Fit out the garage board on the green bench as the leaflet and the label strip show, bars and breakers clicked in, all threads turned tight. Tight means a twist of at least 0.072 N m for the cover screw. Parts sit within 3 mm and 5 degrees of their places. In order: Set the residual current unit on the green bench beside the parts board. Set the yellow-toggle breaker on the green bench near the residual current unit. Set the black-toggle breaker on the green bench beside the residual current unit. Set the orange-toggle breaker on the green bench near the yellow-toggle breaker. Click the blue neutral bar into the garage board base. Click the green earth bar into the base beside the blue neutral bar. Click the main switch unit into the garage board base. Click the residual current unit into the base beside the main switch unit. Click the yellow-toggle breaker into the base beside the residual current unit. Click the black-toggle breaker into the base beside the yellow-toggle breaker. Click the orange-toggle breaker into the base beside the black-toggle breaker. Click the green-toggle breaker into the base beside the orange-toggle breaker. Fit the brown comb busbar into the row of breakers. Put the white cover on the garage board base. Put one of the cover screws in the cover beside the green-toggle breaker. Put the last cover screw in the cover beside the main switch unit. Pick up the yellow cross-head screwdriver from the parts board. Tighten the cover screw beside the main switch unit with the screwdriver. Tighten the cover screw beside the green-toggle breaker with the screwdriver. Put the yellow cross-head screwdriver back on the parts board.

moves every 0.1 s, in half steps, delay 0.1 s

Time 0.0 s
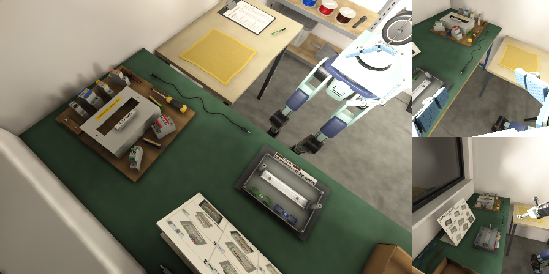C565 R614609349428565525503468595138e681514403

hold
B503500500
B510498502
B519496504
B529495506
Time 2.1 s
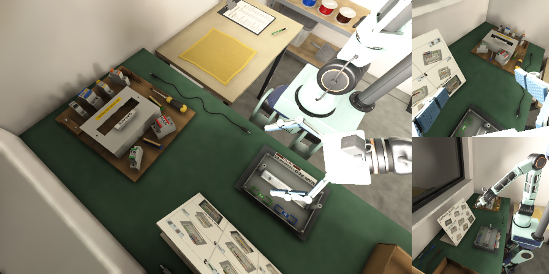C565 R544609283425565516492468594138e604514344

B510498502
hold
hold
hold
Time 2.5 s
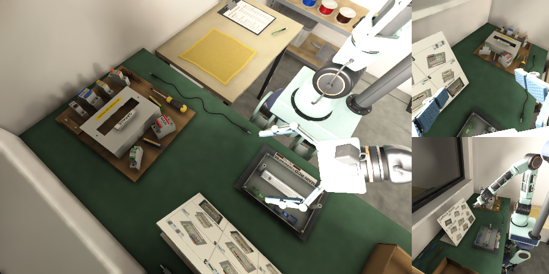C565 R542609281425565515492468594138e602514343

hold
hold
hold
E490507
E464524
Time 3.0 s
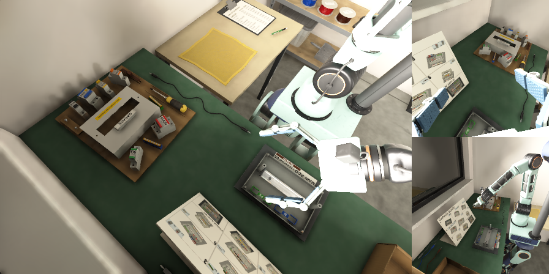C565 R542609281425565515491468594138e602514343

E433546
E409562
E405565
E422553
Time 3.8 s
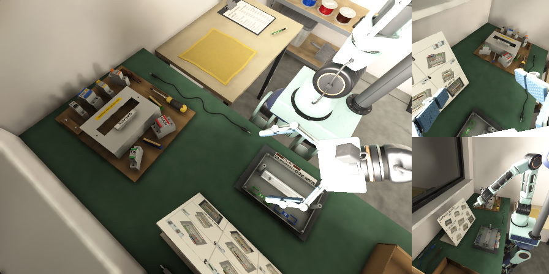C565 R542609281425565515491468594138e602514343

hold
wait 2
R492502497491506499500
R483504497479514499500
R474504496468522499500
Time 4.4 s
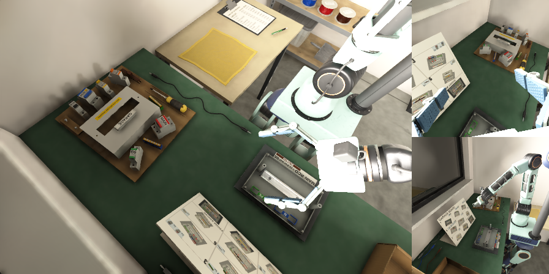C565 R541609281426566515494472596138e602514343

R468506494459528498500
R464506494455532496500
R462506493455534496500
R464508494455536496500
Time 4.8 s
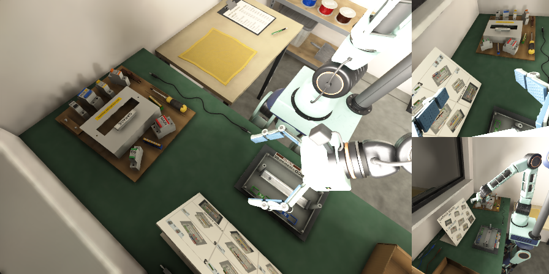C565 R533610280431572509519506598138e599514346

R465508492457536494500
R464506494457536494500
R464506494458536492500
R464508494458538492500
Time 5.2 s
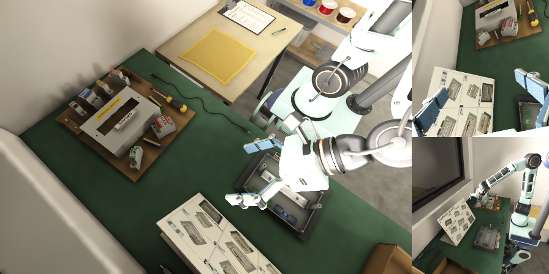C565 R525612278437577503546534582138e598514346

R463506491460538492500
R462506493461538490500
R462506493461538490500
R458508495461540490500
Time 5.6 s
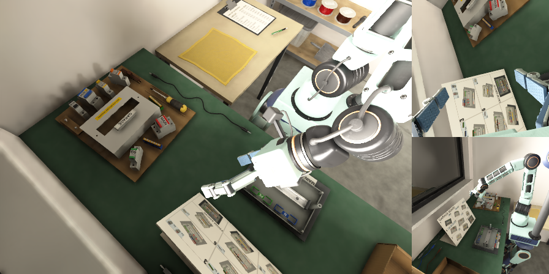C565 R518613277442582498567549556138e600514344

R452510493461540487460
R445510494461540487460
R438510494463540488460
R432514495464538486460
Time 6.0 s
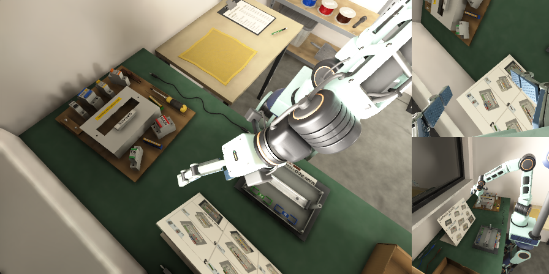C565 R505615275449585490585552512114e602516330

R426516498463538484460
R417516500463540484460
R413516499463540484471
R405520504465542485500
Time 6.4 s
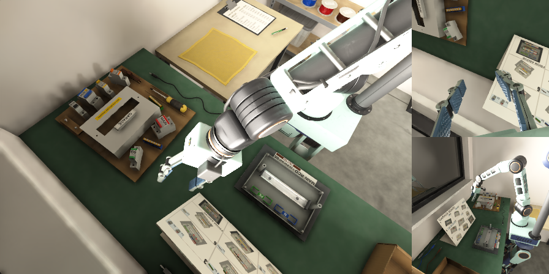C565 R489618275455587482588541478063e595519322

R398522511468546487500
R391524519470548491500
R387526526474548493500e421548460
R383528535477550495500
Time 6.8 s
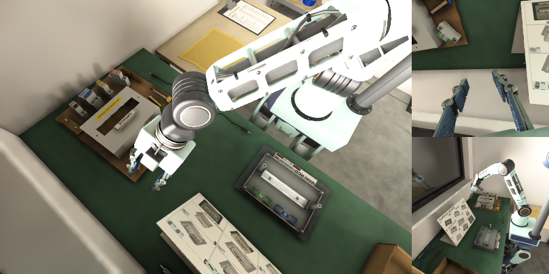C565 R466623278456587478577524441056e578526313

R389528541479548496500
R402524547481542500500
R418522548486536500500
R440518538488528500500
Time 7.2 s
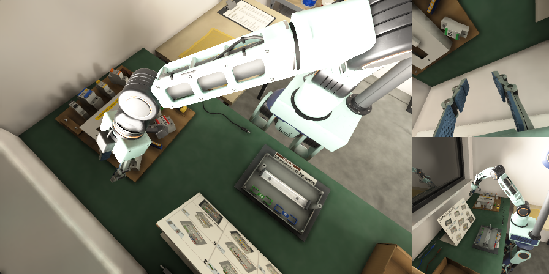C565 R441630289451585482551511414056e558540307

R459514528492520502500
R477506518494512501500
R485504512497508501500
R477506521497510501500
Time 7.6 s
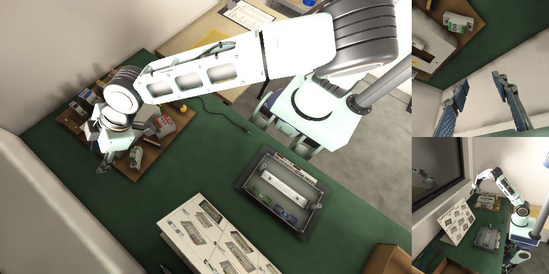C565 R434632294449584483541506409056e553544307

R463512536494516501500e475524498
R448520557492526502500
R437524574492534502500
R434526593494540506500
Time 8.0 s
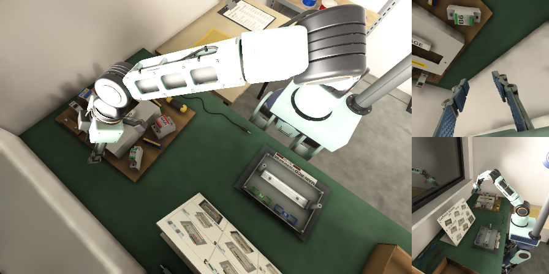C565 R424636306446583489523502403056e545551308

R435528606497542508500
R444528611498542511500
R451528616501540513500
R459526621504540517500e471548498
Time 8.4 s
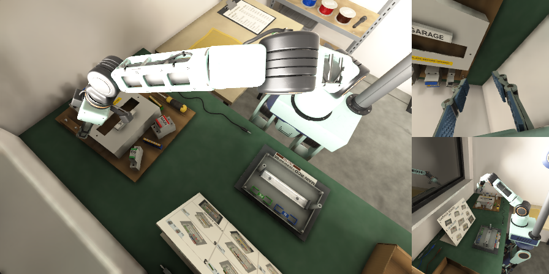C565 R411642330439579505492501400056e536561310

R465526622504540519500e473550495
R473526622506538520500
R478526617508534521500
R485538592507528519500
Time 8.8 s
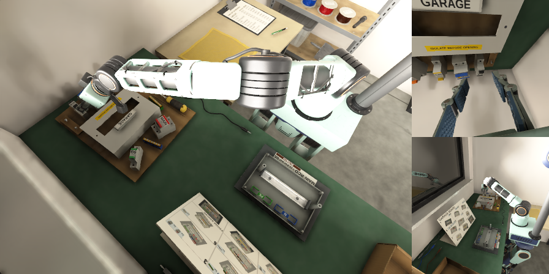C565 R405648356433570526465501406056e530571310

R490550565505520515500
R495554535502510508500
R500548514501504503500
R501528503
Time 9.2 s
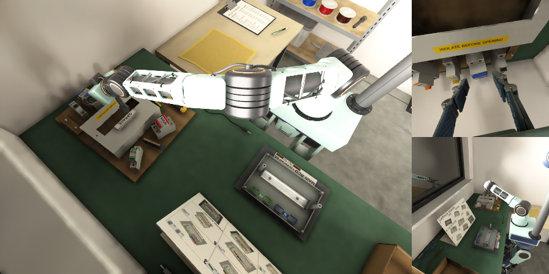C565 R403658365431565533456500410056e527580311

hold
hold
hold
R481506512502500501500
R463516521
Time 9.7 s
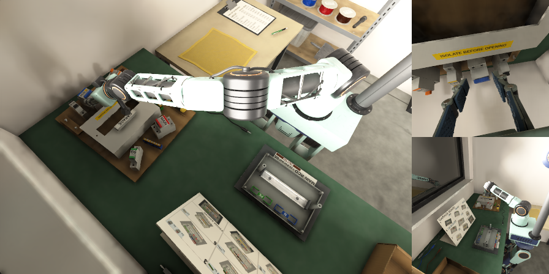C565 R403660365431564534456500410056e525582312

R455530526500498500500
R456534522
R465530518
R475524510
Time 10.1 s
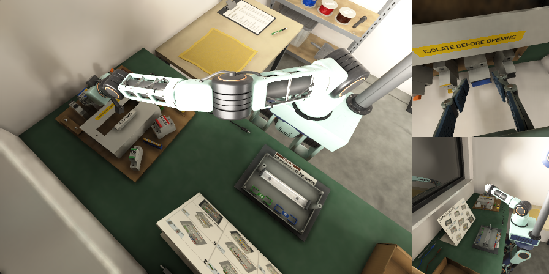C565 R393666370431564533457500410056e520594320

R487510506
R496502502
hold
hold
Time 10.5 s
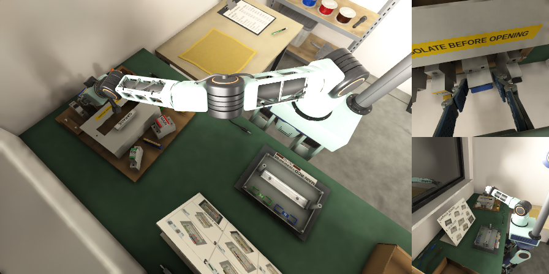C565 R391668371431564533457500410056e519597322

hold
R500500500500500500460
R500500500500500500460
R500500500500500500460
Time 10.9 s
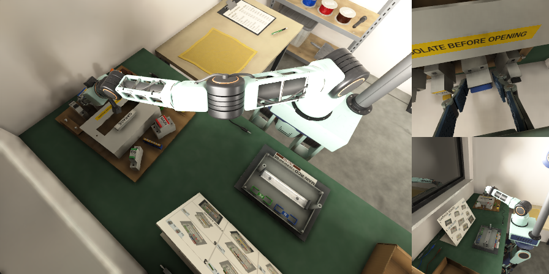C565 R391668371431564533457500410047e519597322

R500500500500500500460
R500500500500500500490
R500500500500500500490
R500500500500500500490
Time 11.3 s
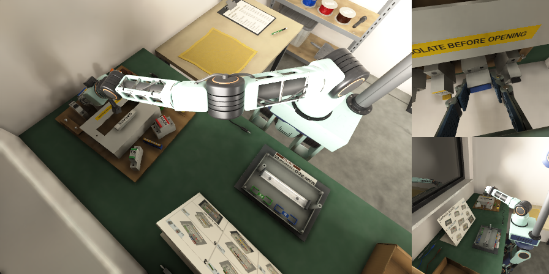C565 R391668371431564533457500410045e519597322

hold
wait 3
R500476500
R500448500
R500418500e508462491
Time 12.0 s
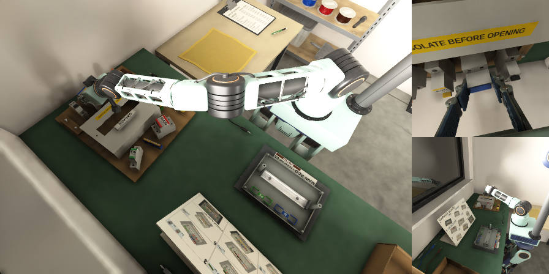C565 R391665371431564533457500410045e519596322

R502406501e508458491
R502404497
R509406494496502500500
R531418481484502495500
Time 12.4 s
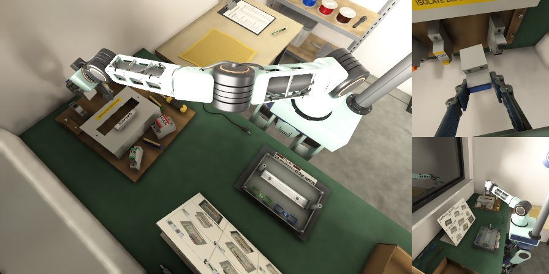C565 R392646371431565533457500410045e521586320

R554432468473500490500
R579444450462500485500
R595458439455502481500
R605468431460502482500e557410491
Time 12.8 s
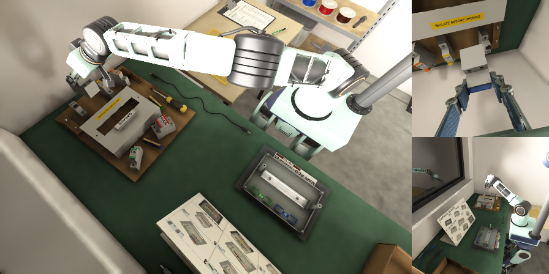C565 R405632363437575517455483412045e528567319

R609478432467502484500e565422480
R610488430475504487500
R612494431484504488500
R608498434488504490500
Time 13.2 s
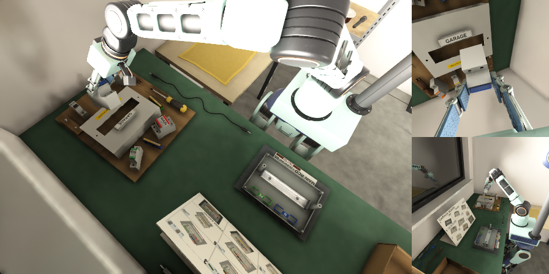C565 R428627349445583501451469419045e543548316

R601500438491504492500
R583504451495504492500e562468473
R562504461497502493500e547480478
R537504476e528488489
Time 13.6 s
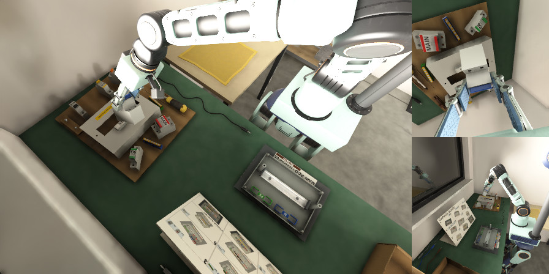C565 R449627336449586498447467422045e562536309

R523502486e519494493
R531502481499502497500
R550504470503504499500
R572510458513508501500
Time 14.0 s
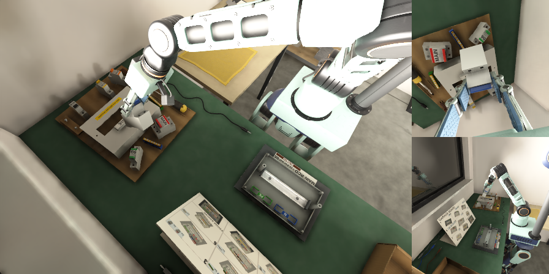C565 R455628332451587498446467422045e565534308

R586518450524512503500
R583524451536514506500e606562373
R577528456547516511500e614610350
R568528460551516516500e615640360
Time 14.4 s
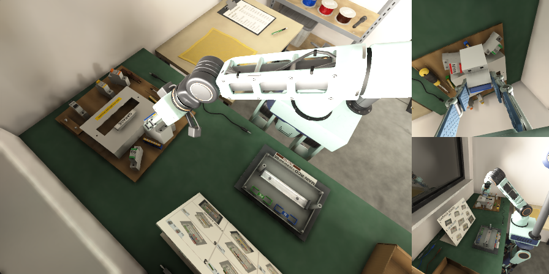C565 R472632322447583520441481422045e584538291

R563530464549516517500e609654384
R547544475537512512500
R527560487523508508500
R512572496
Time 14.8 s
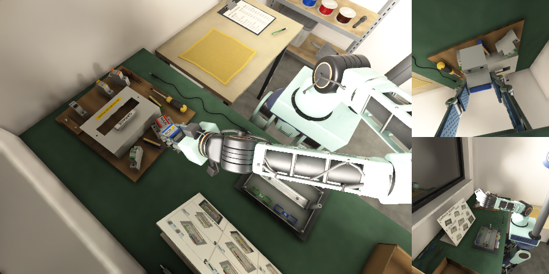C565 R485643315443565550434499425045e608574265

R506576499503500499500
R503578499500500500500
R501574498
R501564498
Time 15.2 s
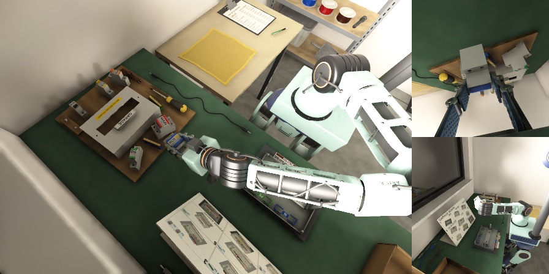C565 R485660315443564551433500426045e606585262

R502550501
R502526501
hold
R500498500
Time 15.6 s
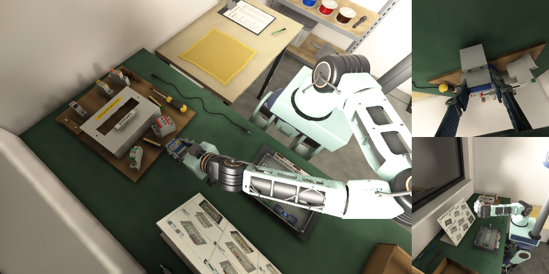C565 R485667315443564551433500425045e604588261

hold
R501502498
R499512497
R498520496
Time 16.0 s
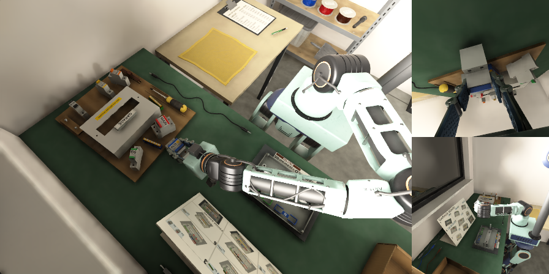C565 R485667315443564551433500426045e604588261

R498522496
R501516498
R502508501
R502506501500500500500
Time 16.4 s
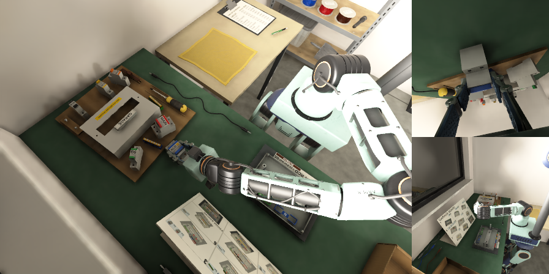C565 R485671314443564551433500425045e603591261

hold
hold
R500504500500500500515
R500500500
hold
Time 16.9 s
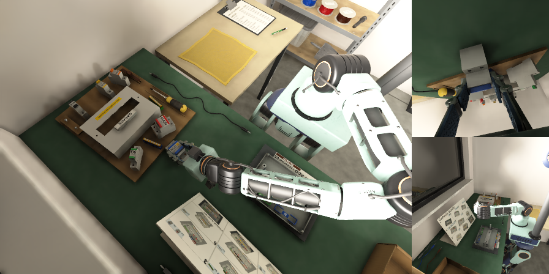C565 R485671314443564551434500425048e603591261

R500498500
hold
hold
R500476500
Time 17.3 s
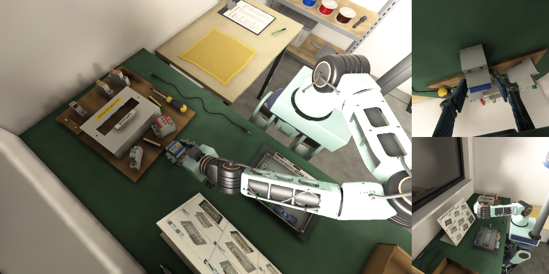C565 R485671314443564551434500425060e603591261

R500452500
R500430500
R496418502498500499500
R485418512490498496500
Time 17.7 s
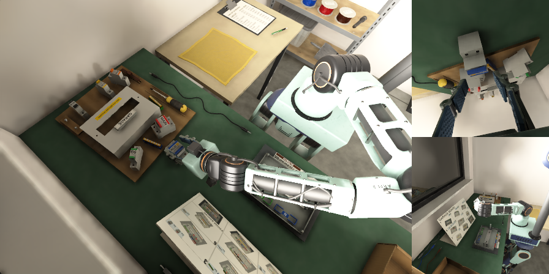C565 R485659314443564551434500425060e605585262

R472424525481494493500e460384541
R456446540468490487500e422356571
R442464551457486485500e387340611
R436472557455484486500e379348643
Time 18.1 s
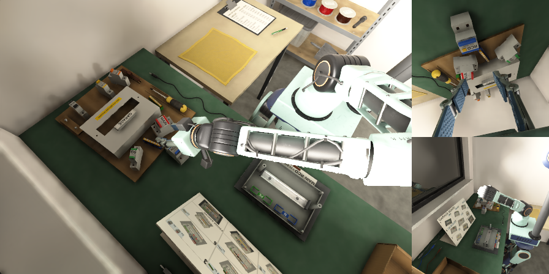C565 R477645320446576535438491422060e596561271

R435470554456484487477e387374660
R429470557463484491500e398418651
R420472567472486496500e406462623
R423482570482490498500e417494583
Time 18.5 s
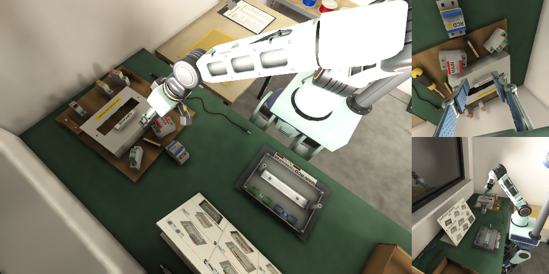C565 R460638335451587502445471421043e567534308

R434490560493492500500e434512548
R455498538
R473502523
R478502519503500502500
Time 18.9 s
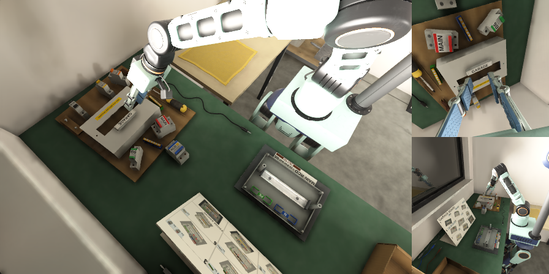C565 R449637345451587498448469420037e556536315

R476502523505500503500
R460504536508500503500
R444506552510498504500
R427512567515500502500
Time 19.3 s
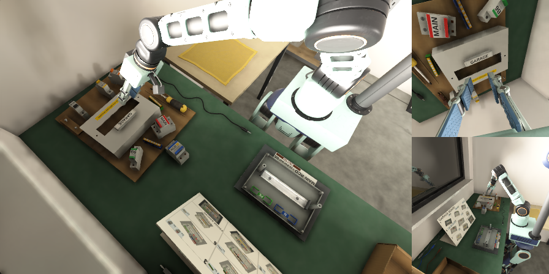C565 R441637353449586502449472418037e549541317

R416520577521500501500
R413528578526502500500e425590500
R413534582532504499500
R425540571532502499500
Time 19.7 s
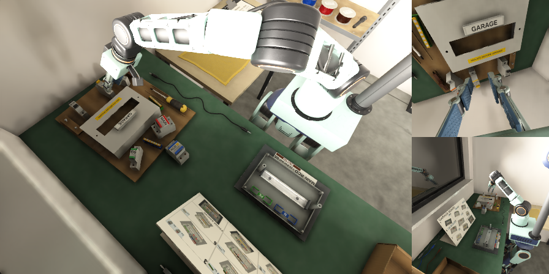C565 R422643370451585519448488415037e532560318

R439544559526502500500
R459544538516502501500
R479544518509502501500
R492530505
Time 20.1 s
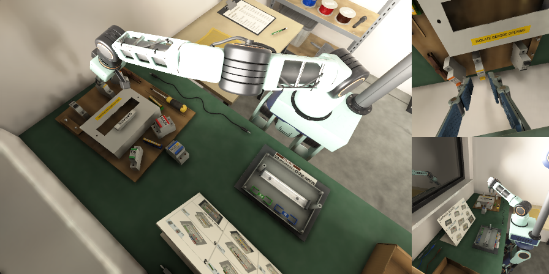C565 R413653379452583530447500415037e524575321

R498512499
hold
hold
R488518504501498503500
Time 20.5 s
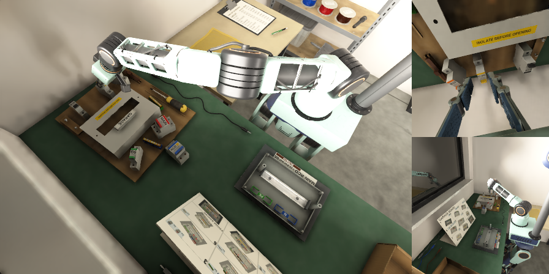C565 R413655378452582531447500415037e524576321

R476538511501496503500
R472550518
R471546520
R476538516
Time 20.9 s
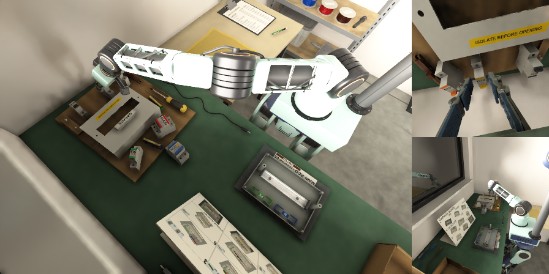C565 R407664382451582530448500415037e520584327

R482528510
R491514504
hold
hold
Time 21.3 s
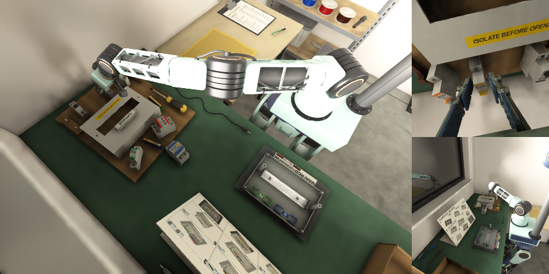C565 R405668383450582530448500415037e518588330

hold
R500500500
R500500500500500500463
hold
hold
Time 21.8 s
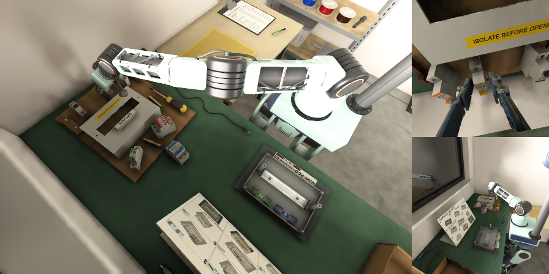C565 R405668383450581530448500415032e518588329

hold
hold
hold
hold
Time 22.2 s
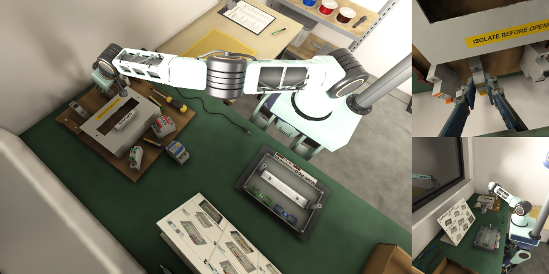C565 R405668383450581530448500415022e518588329

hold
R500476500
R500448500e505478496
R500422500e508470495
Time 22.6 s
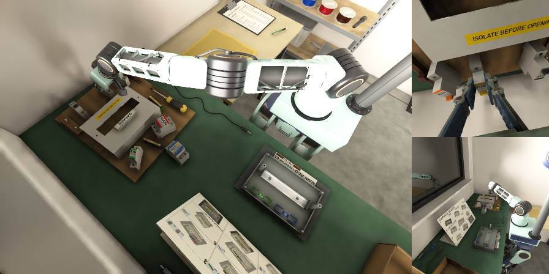C565 R405662383450582530448500415023e519585329

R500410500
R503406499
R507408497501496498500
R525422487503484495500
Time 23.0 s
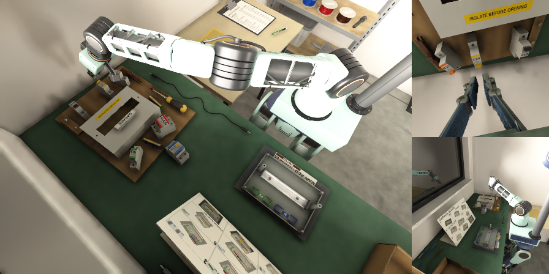C565 R406643383450582530449500414002e521576329

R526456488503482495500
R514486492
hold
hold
